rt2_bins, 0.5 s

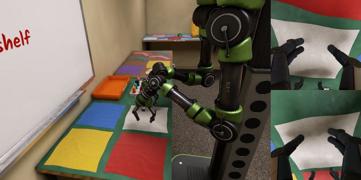R 395 -75 53, 0 0 -100, -100 4 0, 56, tips 0 -37 145, 12 36 147, -12 36 147. L 391 95 51, -1 0 -100, 100 5 -1, 56, tips 0 37 145, 12 -36 147, -12 -36 147. Base. Camera 252 822 614, 22 -86 -46, -98 -21 -6

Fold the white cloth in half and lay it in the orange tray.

0 128 130 111 128 128 128 139 128 128 128 128 128 128 128 128 128 127 130 111 128 127 127 139 128 128 128 128 128 128 128 128 128 128 128 128
